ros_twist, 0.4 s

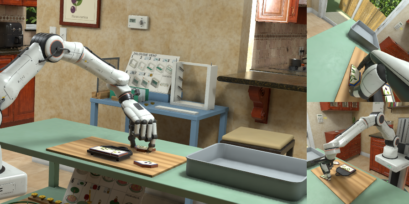R 754 -31 31, -1 -1 -100, 13 -99 1, 45, tips 21 20 177, 21 110 178, 9 62 105, -14 57 94, -30 55 84. Base. Camera -643 -1550 569, 68 71 -17, 73 -68 6

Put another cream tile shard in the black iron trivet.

twist: {linear: {x: 0.000, y: 0.001, z: 0.008}, angular: {x: 0.00, y: 0.00, z: 0.00}}
gripper: {position: 0.026}
thumb: {thumb_x: 0.004, thumb_y: 0.053, thumb_z: -0.005}
index: {index_x: 0.004, index_y: -0.053, index_z: -0.006}
middle: {middle_x: 0.000, middle_y: 0.000, middle_z: -0.019}
ring: {ring_x: 0.000, ring_y: 0.001, ring_z: -0.015}
little: {little_x: 0.001, little_y: 0.004, little_z: -0.016}
cmd_vel: {linear: {x: 0.000, y: 0.000}, angular: {z: 0.000}}
